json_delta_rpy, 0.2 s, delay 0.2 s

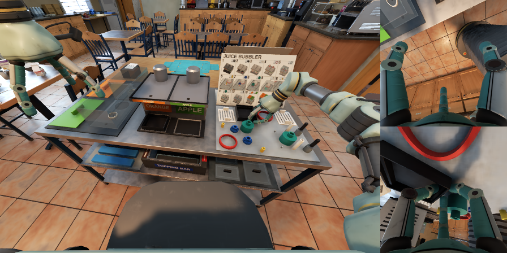R 614 -340 35, 5 40 -91, -99 14 1, 23, tips 0 -20 146, 17 10 147, -17 10 147. L 403 321 320, 0 0 -100, 0 -100 0, 142, tips 0 82 147, 71 -41 147, -71 -41 147. Base. Camera 106 0 501, 69 0 -72, 0 -100 0

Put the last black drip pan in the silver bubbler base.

{"right": {"grip": 0.09, "thumb": {"thumb_x": 0.0, "thumb_y": 5.6, "thumb_z": -0.8}, "index": {"index_x": -5.1, "index_y": -3.0, "index_z": 0.0}, "middle": {"middle_x": 5.1, "middle_y": -2.0, "middle_z": 0.0}}}
